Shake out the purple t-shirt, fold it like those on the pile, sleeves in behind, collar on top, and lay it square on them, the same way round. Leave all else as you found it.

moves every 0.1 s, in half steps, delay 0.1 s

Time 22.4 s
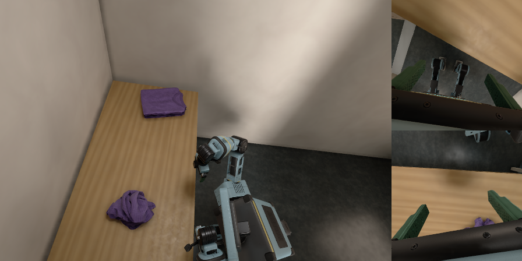C553 R551796396500600500526500403110e608775436 L554814304499600500475500597110e578796240

hold
R500498500 L500498500
R503490501e498494504 L501490502e501492502
R503482501e496486508 L503480501e504482502
R503474501e498476508 L503474501e506474501
R501468502e500466507 L502468499e508466502
R500460500e502458506 L500460500e509460503
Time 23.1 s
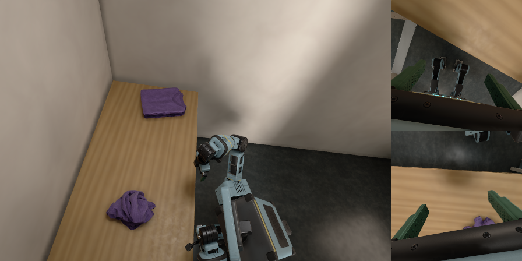C553 R552792396500600500526500403110e608772437 L554810304499600500475500597110e578792240

R500454500e501454504 L500454500e511456505
R500448500499500503500e501452502 L501450502e512452507
R500448500e502452499 L500448500499500503500e512452507
R502456499500500500500e502454499 L500454500e511456505
R500462500e501458502 L500462500500500500500e509460503
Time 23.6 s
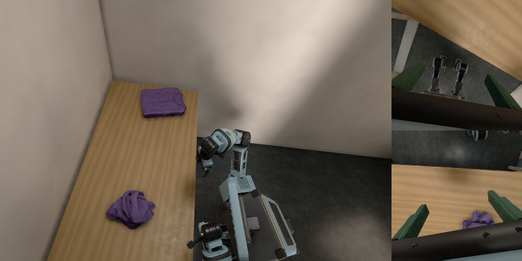C553 R552779396498600500526500403110e608759437 L555796305498600500475500597110e582779242

R500460500e501458502 L500462500e509460503
R500464500e501458502 L500464500e508462502
R500462500e503458501 L500462500e508460502
R500460500e502458499 L499458498e508460504
R500460500e502458499 L499460498e508460504
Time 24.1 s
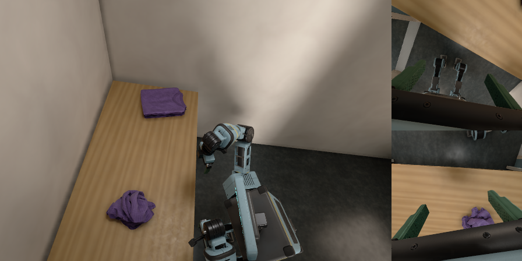C553 R552768396499600500526500403110e608747438 L555785305498600500475500597110e584768243

R498462501e500460500 L500462500e507460503
R498460501e500460500 L500460500e508460504
R500460500e502460499 L500460500e508460504
R500462500e502462499 L500464500e507462503
R499460498e499460498 L498460501e508460504
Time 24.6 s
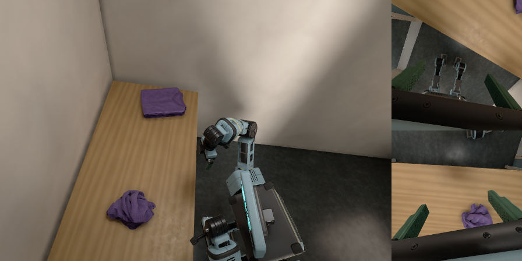C553 R552757396499600500526500403110e609736437 L555774304498600500475500597110e586757244

R499462498e500460500 L498460501e508460504
R500460500e502460499 L500460500e507460503
R500458500e501460497 L500458500e508458504
R500458500e501462497 L500458500e508458504
R500462500e500464500 L500464500e507462503
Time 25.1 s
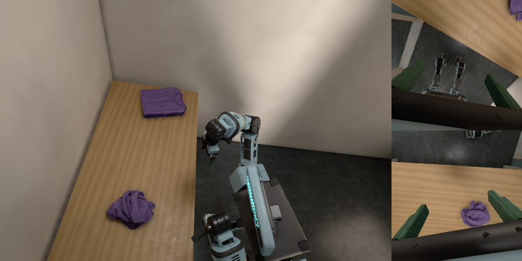C553 R552745396499600500526500403110e609725437 L554763304498600500475500597110e588745245

R500464500e500464500 L500464500e506462501
R498460501e502460499 L500458500e507460503
R500458500e502458499 L500458500e506458506
R500458500e500460500 L500458500e508458504
R500458500e500460500 L500458500e508460504
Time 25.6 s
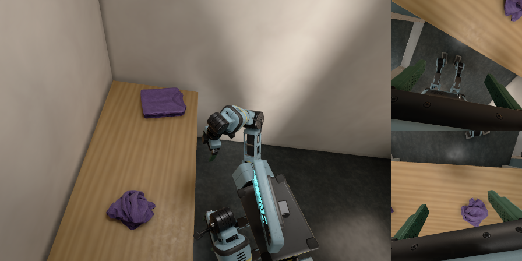C553 R552734396499600500526500403110e609714436 L554751304498600500475500597110e590734246

R500460500e502460499 L500460500e505462504
R500462500e502458499 L499462498e507462503
R497468499e501460502 L499468498e506464501
R497474499e499462506 L498476501e504466499
R497484499e499474506 L497484499e503476498
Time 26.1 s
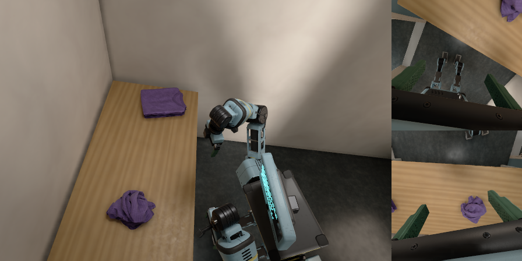C553 R551723396499600500526500403110e609702436 L554741304498600500475500597110e592723247

Re497488502 L497492499501500497500e500490500
R497500499501500497500 L499502498
hold
hold
hold
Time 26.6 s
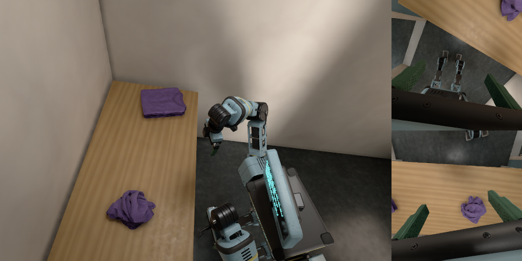C553 R551722395500600500526500403110e608699437 L554740304500600500475500597110e592721247

hold
hold
B501497498
B503492496
L498498504 B505487493
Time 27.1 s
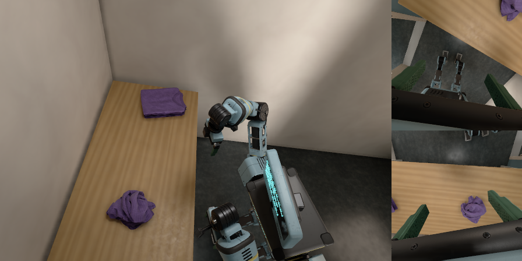C553 R551721396500600500526500403110e608699437 L554739304500600500475500597110e592721247

B507483491
B509480489
B510477487
B510474485
B511470484
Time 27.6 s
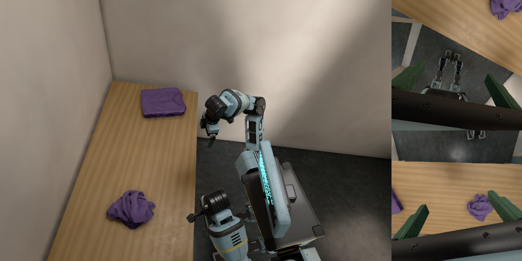C553 R547721408500600500522500403110e606699447 L546739317500600500478500598110e582721258

B513468482
B514466481
R498500501 B514465480
B514463480
B515462480
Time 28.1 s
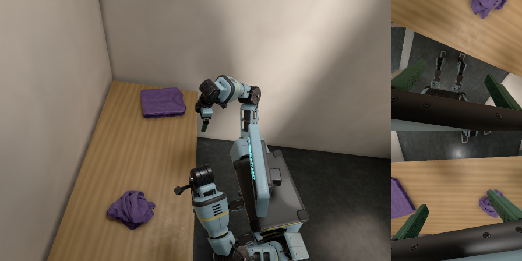C553 R541721432500600500515500401110e603699466 L534739341500600500485500599110e566721280

B515463480
B514464479
L501500497 B514464480
B514465481
B513467482
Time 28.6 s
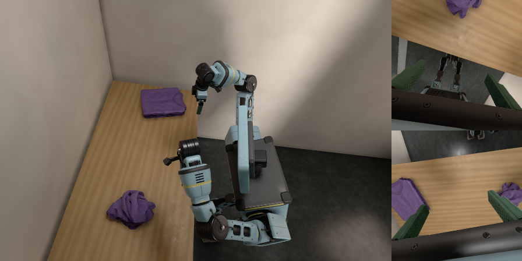C553 R537721459500600500507500400110e601699489 L523739369500600500493500600110e549720305

B512469483
B511472484
B510475486
B509479488
B507483490
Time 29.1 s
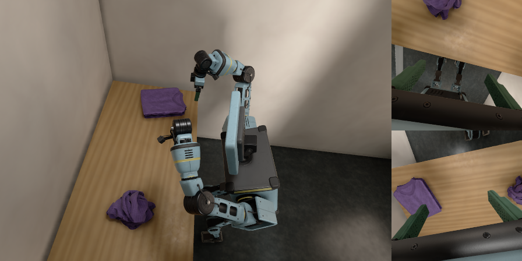C553 R535721482500600500501500400110e601699507 L515739392500600500500500600110e537720327

B505486492
B504490495
B503494497
hold
hold
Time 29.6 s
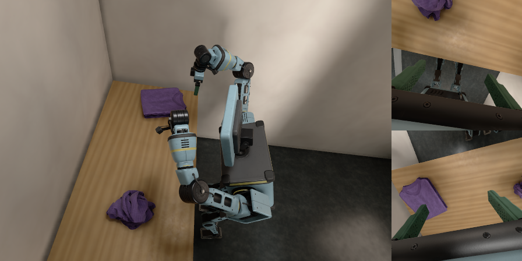C553 R535721491500600500498500400110e601699514 L512739402500600500502500600110e533720336

hold
hold
hold
hold
hold
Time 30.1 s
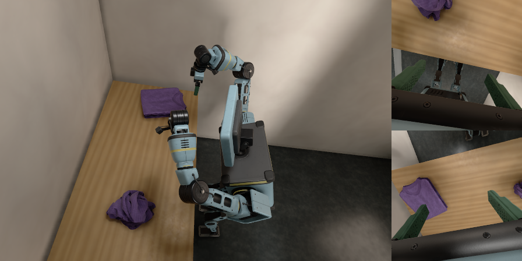C553 R535721491500600500498500400110e601699514 L512739402500600500502500600110e533720336

hold
L497520492500500500460e499502484
L493542486500500500460e500502467
L488564474500500500460e501504451
L486580468500500500472e495518446
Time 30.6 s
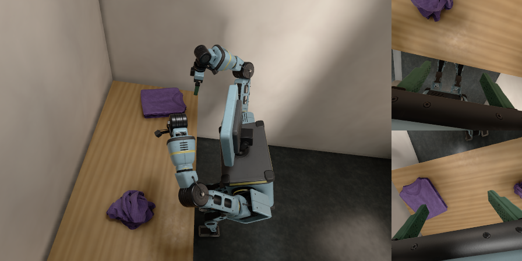C553 R535721491500600500498500400110e601699514 L511745400499600500502500600085e533721333

L484588465e486538447
L484588465e484546451
L485590467e486546454
L485590467e490544459
L485590467e493544459
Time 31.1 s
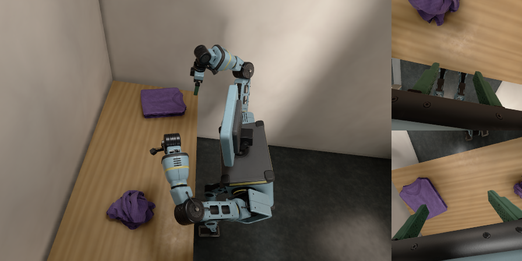C553 R535721491500600500498500400110e601699514 L507770390499600500502500600064e530730319

L485590467
L484586465
L484590465
L484588468
L485588467
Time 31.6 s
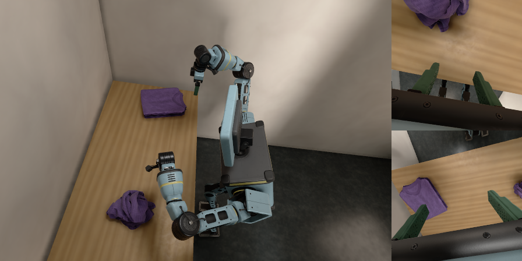C553 R535721491500600500498500400110e601699514 L502795381500600500502500600064e528744308

L484588465
L484588465
L484590465
L485588467
L485590467
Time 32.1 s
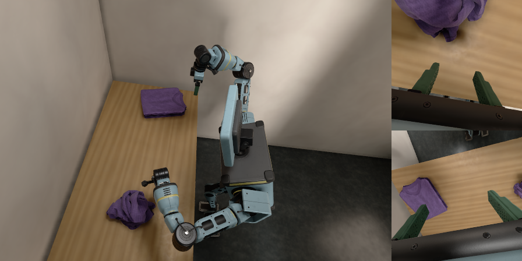C553 R535721491500600500498500400110e601699514 L497820371500600500503500600064e529758301

L484586468500500500500
L487570473e505530489
L492548481
L496524491
L498508497
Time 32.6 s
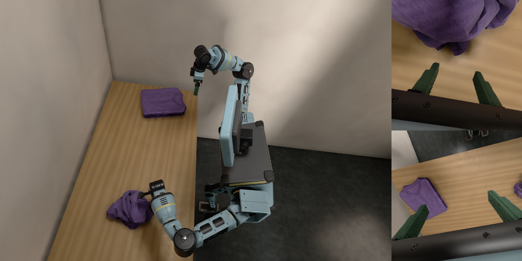C553 R534721491500600500498500400110e601699514 L494838364500600500503500600064e530768297

hold
hold
L498502501500508500490
L494506502500514500500
L492514503500520500500
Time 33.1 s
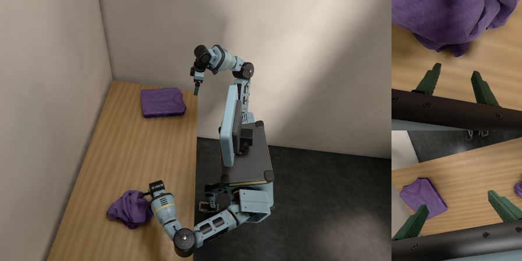C553 R535721491500600500498500400110e601699514 L494839364500600500507500600054e530768297

L491520504500528500500
L491526504500530500500
L492530503500530500500
L494532502500528500500
L493534500500524500500
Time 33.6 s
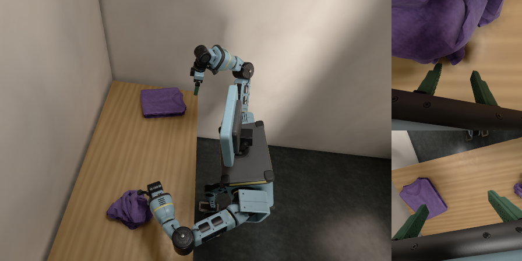C553 R535721491500600500498500400110e601699514 L491846365500600500532500595054e529772299

L496542501e498512508
L498546501500504500500
L498538501
L499530498
L500514500
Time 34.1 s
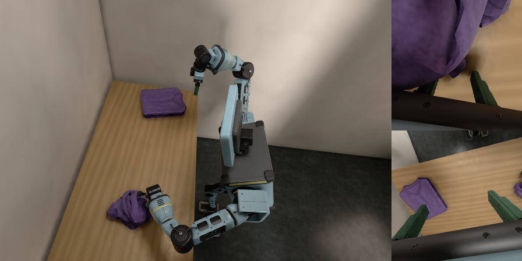C553 R535721491500600500498500400110e601699514 L490857365500600500540500591054e529777302

hold
hold
hold
L503502501502494499500
L503496501502486499500
L506490501502478499500
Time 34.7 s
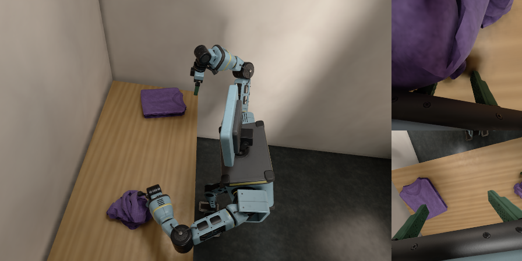C553 R535721491500600500498500400110e601699514 L490857365499600499539501592054e529777302

L506486501502472499500
L503488501500470500500
L502494499500470500500
L500500500500470500500
L500502500500470500500
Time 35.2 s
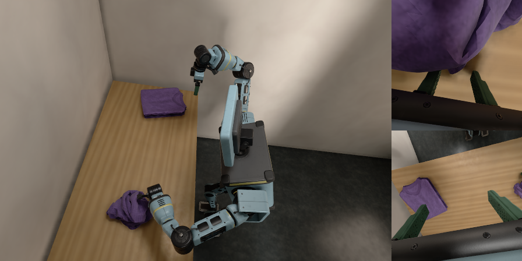C553 R535721491500600500498500400110e601699514 L491855365500600500514500599054e529777301

L501502502500470500500e498496501
L503502501500470500500
L500504500500470500500
L497506499500472500500
L496510498500476500500
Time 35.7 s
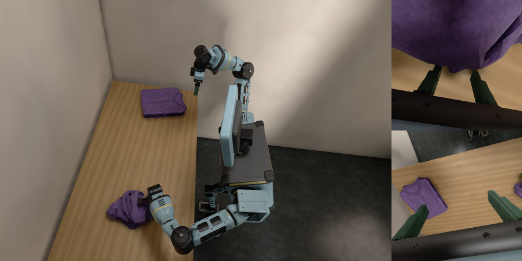C553 R535721491500600500498500400110e601699514 L491855365500600500485500599054e529777301

L496512498500484500500
L497508499500492500500
hold
hold
hold
L500502500500500500460
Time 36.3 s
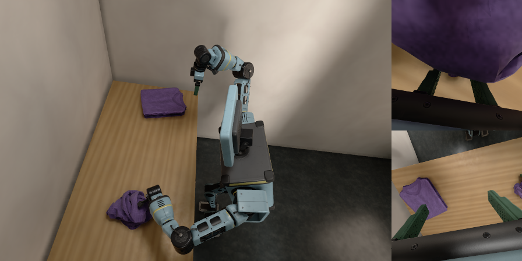C553 R535721491500600500498500400110e601699514 L491857365500600500472500596054e529779301

L500502500500500500460
L500500500500500500460
L500500500500500500490
L500500500500500500490
L502500499500500500495
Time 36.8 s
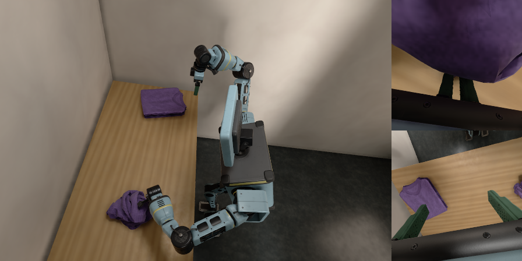C553 R535721491500600500498500400110e601699514 L491858365500600500472500596011e529779301

L502500499500500500492
L500500500500500500495
hold
hold
hold
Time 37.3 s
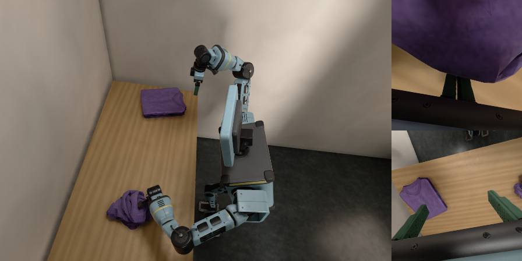C553 R535721491500600500498500400110e601699514 L491858365500600500472500596005e529779301

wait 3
L504482502500504500500
L508460504500508500500
L511438510500510500500
L516424513500514500500e496456498
L517416515500516500500
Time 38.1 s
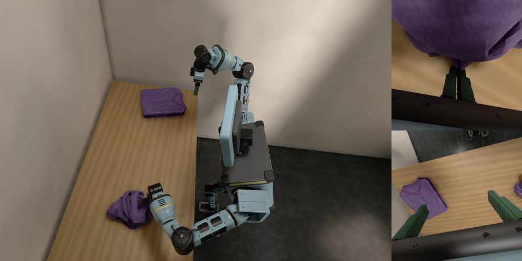C553 R535721491500600500498500400110e601699514 L492850366500600500477500597005e529775300

L518418517498516501500
L518420520501516504500
L515418523501514509500
L515420523499514510500e499456506
L516422528499514510500e498454508
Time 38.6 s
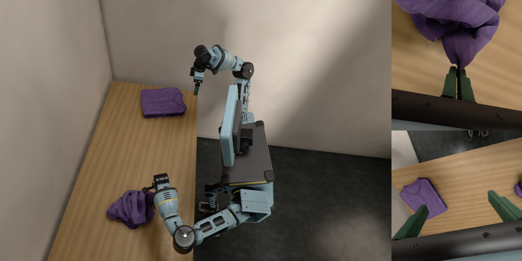C553 R534721491500600500498500400110e601699514 L497827371496600500491499600005e529764299

L515424531501514509500e497456514
L516422532501514509500
L515422533501514509500
L516424535499512510500
L518424538499512510500
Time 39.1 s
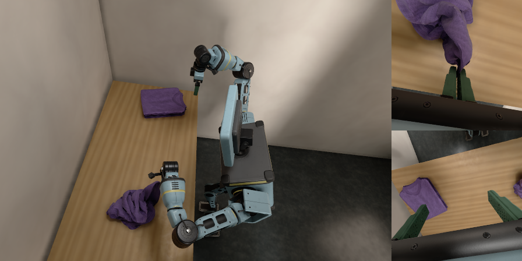C553 R535721491500600500498500400110e601699514 L502805379486599502504499600005e529752303

L516424542502514511500e498456530
L515424545501514509500e500454533
L514428543501514509500e501456535
L514444536500512507500e503464529
L510456527500508507500e503472522
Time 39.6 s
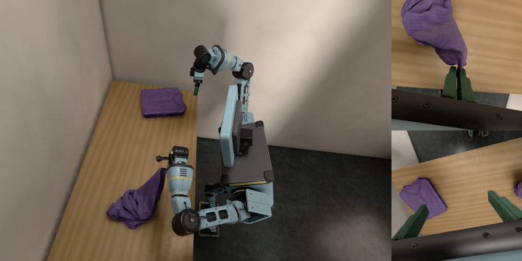C553 R534722491500600500498500400110e601700514 L507784391478597504517500599005e528740312

L504480514
L501494504501502502500
hold
hold
hold
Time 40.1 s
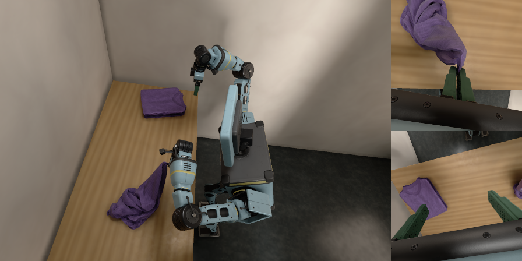C553 R534721491500600500498500400110e601699514 L508778395475597505520500598005e529736315

hold
hold
hold
hold
hold
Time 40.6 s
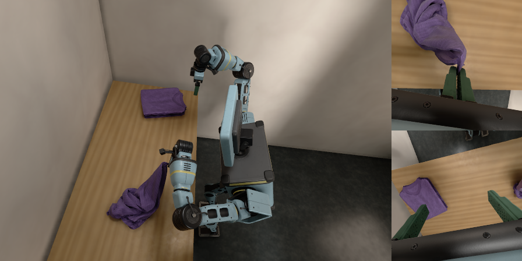C553 R534721491500600500498500400110e601699514 L508778395475597505520500598005e529736315

hold
hold
hold
L500500500
hold
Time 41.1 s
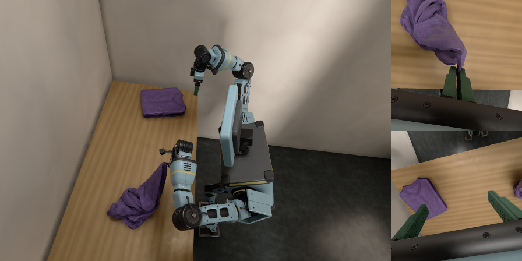C553 R535721491500600500498500400110e601699514 L508778395475597505520500598005e529736315

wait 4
R497504499499498506500 L496480501501502504500
R496510498498494511500 L489458502502504511500
R495514496498490516500 L483434504505504516500
R492520496497488521500 L479416502506506520500
R491522494497488524500 L478408503507508522500e522460493
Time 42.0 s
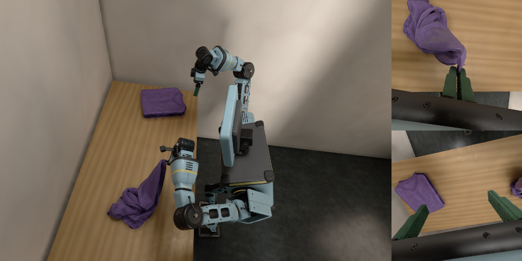C553 R534723490493600499503499400110e603701517 L506770395468594508522499597005e530733314

R490522492497488524500 L479408504508508523500e523460495
R491522489497488524500 L478408503508506523500e521464496
R492524488495488522500 L479408502506506524500
R492524488495488522500 L482410502505506523500
R492526488497488524500 L483408504507506522500
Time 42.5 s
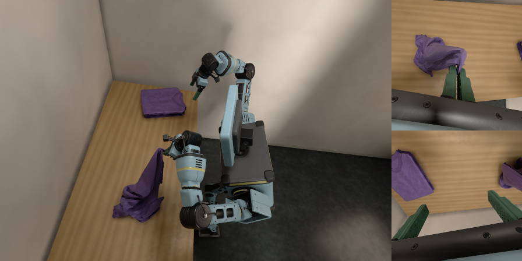C553 R531730488471596493515498401110e609710526 L500744395449585516529499596005e536723313

R491526487497488524500 L483408504507508522500
R493526486495488522500 L483406504508508523500e522470500
R495526484495488522500 L485408503508506523500
R493526483495488522500 L489408502506506524500
R495528482494484520500 L491410504507506522500
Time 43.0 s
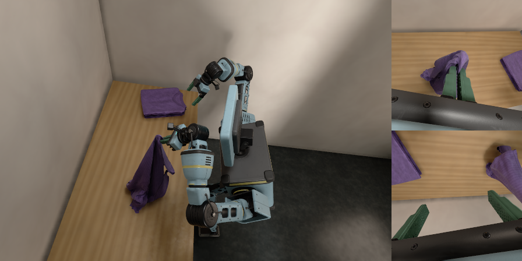C553 R529737484452587485527499404110e611722535 L496718396434571525535499594005e541715314

R497530481492480520500 L489408502509506521500
R496530479489478519500 L489406502510504522500e505488516
R496530476488476518500 L491408504510504522500
R499532472488476518500 L491410504509504521500
R499534469486476519500 L493406504509504521500e505486526
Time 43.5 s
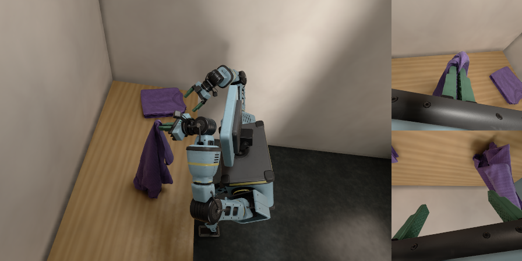C553 R528745478441574468545497411110e609742544 L493693397423554533539499592005e544710317

R498534468486474519500 L495406503510504522500e503488527
R498536468488474518500 L492410505510504522500e508484523
R499538465488476518500 L493406504510504522500e508484531
R500538464486476519500 L497406502510502522500e510482534
R500538464488474518500 L496408505510502522500e518478531
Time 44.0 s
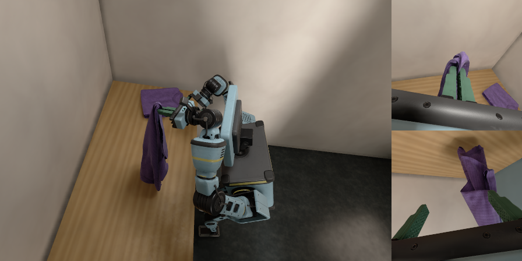C553 R528755469440558445565496424110e600771546 L491667398416536540543499590005e546706325

R501536466488476518500 L498410504509504521500e521476529
R502532470490480514500 L499424503508504516500e514484529
R501522480492486510500 L498448501506502513500e505492526
R500512488 L498472501e504498514
Le499502503
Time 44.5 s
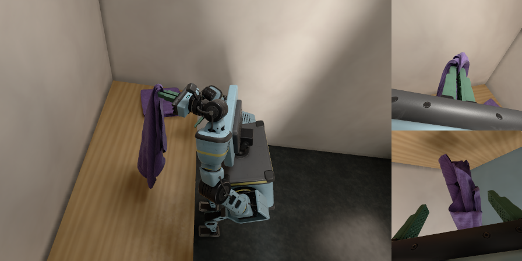C553 R528764461445543428580500440110e595796540 L491646399412519544545500589005e550701334

hold
hold
hold
hold
hold
